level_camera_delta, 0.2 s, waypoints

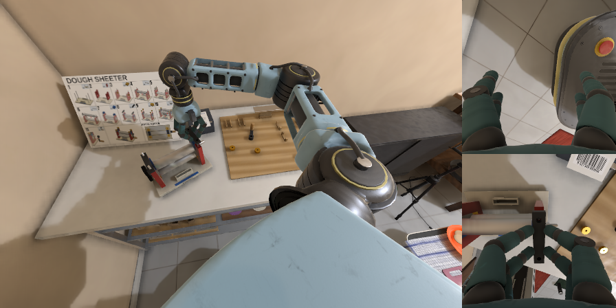R -141 394 407, -1 100 1, 80 0 60, 12, tips 19 -14 130, 19 14 131, -19 14 130, -19 -14 130. L -236 981 -250, 0 100 0, 72 0 70, 112, tips 19 66 131, 19 -66 131, -19 -66 131, -19 66 131. Base. Head -44 52. Camera 1355, 0 78 62, 100 0 0

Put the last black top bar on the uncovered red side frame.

R500512500499500499488t500512495i500480491m500481492r500518492 L501500500500500500500 B500500500 E501500
